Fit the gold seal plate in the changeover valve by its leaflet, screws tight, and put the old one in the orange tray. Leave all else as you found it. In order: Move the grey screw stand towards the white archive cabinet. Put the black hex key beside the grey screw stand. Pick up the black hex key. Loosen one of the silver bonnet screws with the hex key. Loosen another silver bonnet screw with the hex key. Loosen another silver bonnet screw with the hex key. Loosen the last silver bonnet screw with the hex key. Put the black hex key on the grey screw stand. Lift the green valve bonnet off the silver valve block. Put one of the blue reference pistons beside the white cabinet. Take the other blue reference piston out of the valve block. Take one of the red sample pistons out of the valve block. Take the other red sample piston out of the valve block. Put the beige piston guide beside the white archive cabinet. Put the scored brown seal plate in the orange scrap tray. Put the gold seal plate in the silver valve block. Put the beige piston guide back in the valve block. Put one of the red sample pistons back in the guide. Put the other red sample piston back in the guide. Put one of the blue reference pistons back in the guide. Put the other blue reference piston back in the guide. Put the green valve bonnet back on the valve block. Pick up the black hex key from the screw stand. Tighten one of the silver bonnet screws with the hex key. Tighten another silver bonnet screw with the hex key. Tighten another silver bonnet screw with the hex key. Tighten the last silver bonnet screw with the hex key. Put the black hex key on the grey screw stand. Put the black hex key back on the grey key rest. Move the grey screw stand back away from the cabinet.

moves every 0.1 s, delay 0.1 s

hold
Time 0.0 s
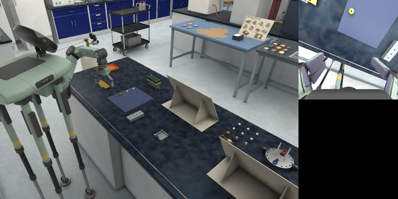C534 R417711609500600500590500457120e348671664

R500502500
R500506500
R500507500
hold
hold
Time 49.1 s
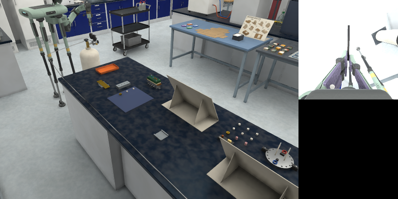C534 R298708999500600500514500401004e236679999

B546489459
B544490461
B540491466
B536492469
B531493473
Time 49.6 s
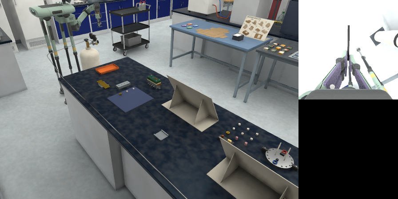C534 R328708999500600500499500400004e275679999

B526494477
B521495482
B517497486
B513498489
B507499493
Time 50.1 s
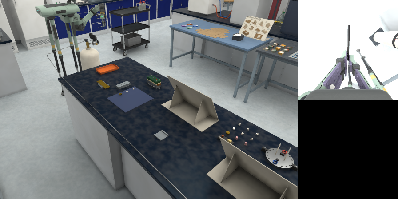C534 R344708999500600500491500400004e296679999

hold
hold
hold
hold
hold
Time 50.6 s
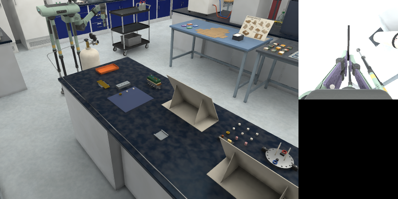C534 R346708999500600500490500401004e299679999

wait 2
B502500499
B505501496
B509502494
B512502491
B516502489
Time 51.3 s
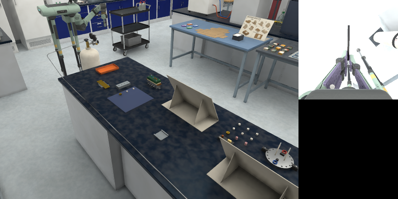C534 R348708999500600500489500401004e301679999

B520502486
B523503484
B526504482
B530504479
B532504477
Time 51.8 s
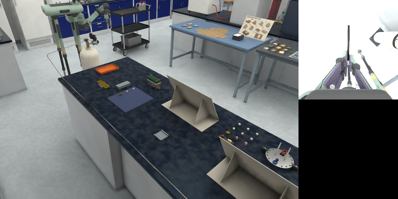C534 R359708999500600500483500401004e315679999

B536505474
B539505473
B542506470
B545506468
B548506466
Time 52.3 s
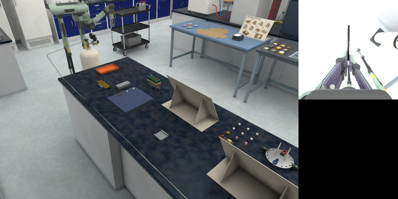C534 R378708999500600500473500404004e340679999

B552506464
B554506462
B557507460
B558507459
B560507458
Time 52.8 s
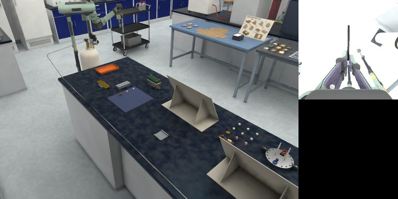C534 R404708999500600500460500408004e377679999

B562507456
B566507453
B567507453
B569508452
B571508450
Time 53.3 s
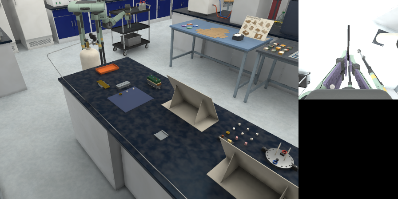C534 R433708992500600500445500416004e419679999

B573508449
B573508448
B575508447
B574508448
B576508447
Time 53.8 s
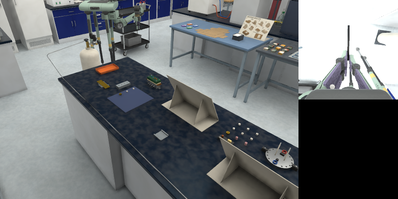C534 R464708975500600500430500428004e467679999

B578508445
B579508445
B579508445
B578508445
B578508444
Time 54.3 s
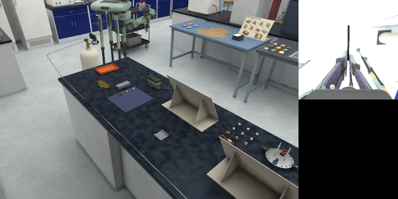C534 R493708950500600500417500444004e512679999

B579508444
B579508445
B577508446
B576508447
B576508446
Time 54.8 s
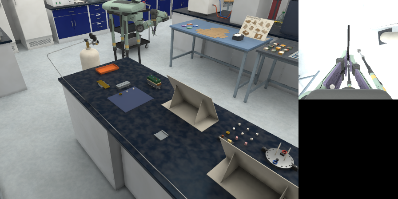C534 R516708919500600500408500462004e552679998

B575508447
B575508447
B573508449
B572508449
B570508450
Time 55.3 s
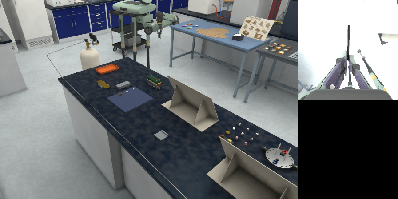C534 R531708887500600500402500480004e582679957

B567508453
B565507454
B565507455
B562507456
B560507458
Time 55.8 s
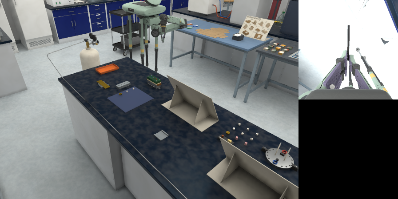C534 R540708855500600500400500497004e602679915

B557507459
B554507462
B551506464
B549506466
B546506468
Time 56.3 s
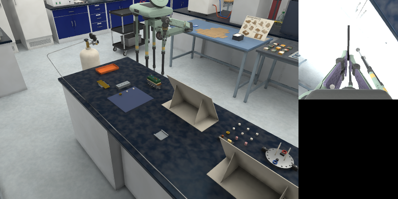C534 R543708828500600500401500512004e613679877

B543506469
B540505471
B537504474
B534504477
B530504479
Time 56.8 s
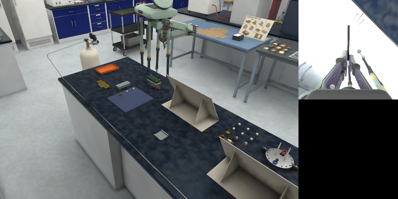C534 R542708808500600500403500522004e618679849

B527504480
B524504483
B521503485
B517502488
B514502490
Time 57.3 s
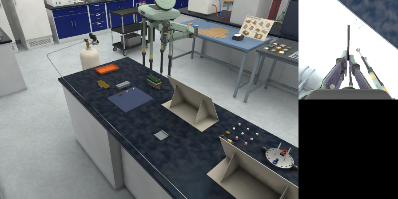C534 R541708796500600500404500529004e619679831

B510502493
B506501496
B503500498
hold
hold
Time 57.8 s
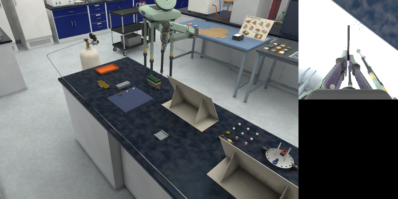C534 R540708792500600500405500530004e619679824

hold
B501501499
B504503494
B508506487
B513511478
B518515471
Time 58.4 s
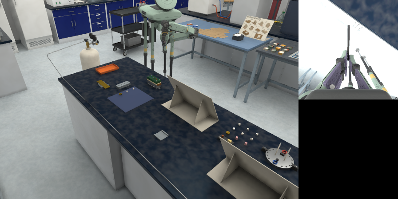C534 R539708791500600500406500533004e619679822

B523519463
B528522456
B532525449
B536528443
B539530438
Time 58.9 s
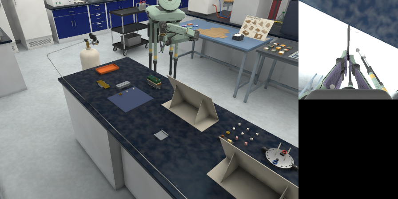C534 R533708782500600500412500547004e617679802

B543533432
B545534429
B548536425
B550537421
B551538420
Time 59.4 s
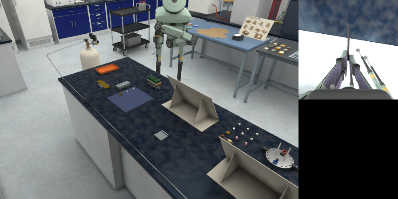C534 R520708769500600500427500568004e606679768

B553539417
B553539418
B553539417
B552539419
B550538422
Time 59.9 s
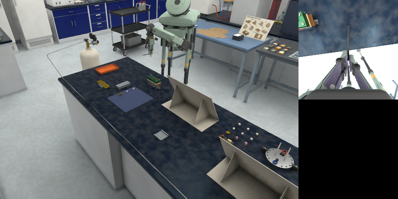C534 R501708759500600500451500587004e583679732

B548536424
B547535425
B545534430
B542532435
B538529440
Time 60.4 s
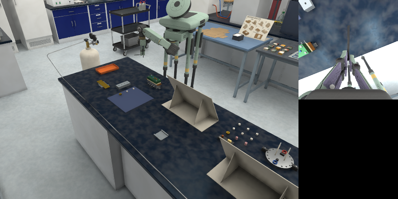C534 R482708756500600500476500597004e553679707

B534526445
B529523452
B526521458
B521517466
B516513474
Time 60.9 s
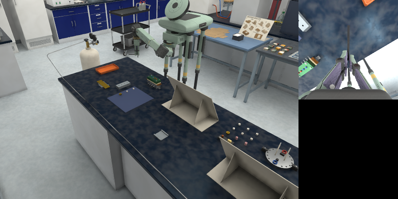C534 R469708756500600500495500600004e526679694

B510509483
B506505490
hold
hold
hold
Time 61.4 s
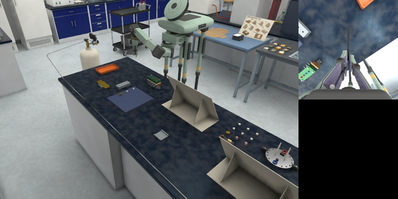C534 R466708757500600500499500600004e521679692

hold
hold
hold
hold
R504498493e513494498
R508497485e524490497
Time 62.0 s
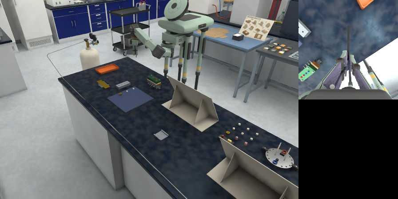C534 R466708757500600500499500600004e521679692

R514497475e532498492
R518498466e541500491
R522500458500499500500e550503491
R526500452e558500495
R527500449500499499500e557503498
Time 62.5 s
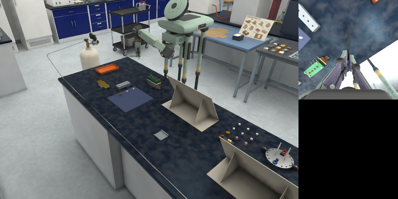C534 R475707740499600500498500600004e540678689

R528502447e554508500
R528506447499499499500e553508503
R528509449499499500500e548508506
R526513452499499500500e546504510
R524517456e538509509
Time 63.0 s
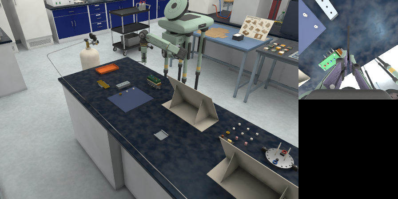C534 R490710713500600501496499600004e569682689

R519520465499499499500e526514505
R513522474e517518501
R508520484
R503515493
R501509498
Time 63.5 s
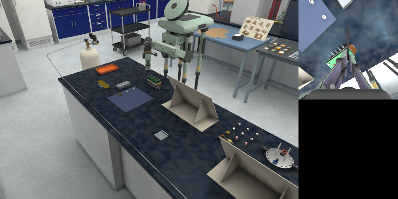C534 R498720698500600501495500600004e583689692

hold
hold
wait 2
R501504498e504498502
R502508495e508496504
R503511493500500501500e510492507
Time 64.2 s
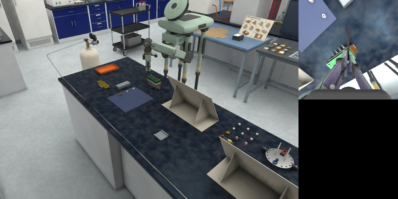C534 R498723698500600500495500600004e584690692

R502512494e509497505
R502511496
R501508499
R500504500
hold
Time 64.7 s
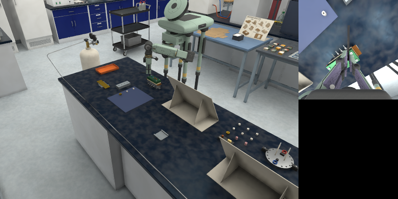C534 R499728695500600500495500600004e587689693

R500500500
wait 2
R497500502500499500500
R494501504
R495502504
R497503503
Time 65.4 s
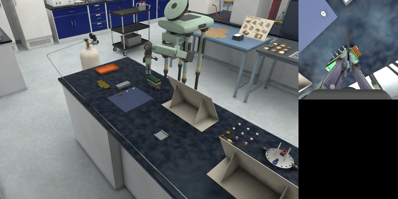C534 R498729696500600500495500600004e586689693

R499504502
R500504501
R500504500
hold
hold
R500501501
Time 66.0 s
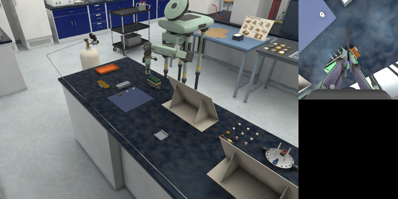C534 R497730697500600500494500600004e585689693

R500499502
hold
R501499502
R500502501
R500504500500498500500
